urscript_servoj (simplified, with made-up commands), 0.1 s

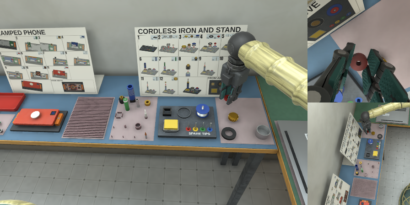R joints 107 31 72 85 -74 -82 -107, 843 -112 78, -1 1 -100, -38 -93 0, 25. Torso joints 489. Camera 181 -227 755, 54 39 -74, 52 -85 -7
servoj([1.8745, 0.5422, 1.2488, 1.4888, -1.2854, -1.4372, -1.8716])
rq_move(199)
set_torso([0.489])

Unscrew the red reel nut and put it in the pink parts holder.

servoj([1.8680, 0.5318, 1.2040, 1.4117, -1.2727, -1.4045, -1.5649])
rq_move(254)
set_torso([0.488])
